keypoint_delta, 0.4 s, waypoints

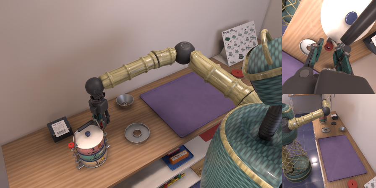R -231 866 812, 1 100 0, -88 1 47, 42. Base. Camera 1087, -2 65 76, 100 3 0

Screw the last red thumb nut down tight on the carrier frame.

R500514500500501499500501499 B500500500
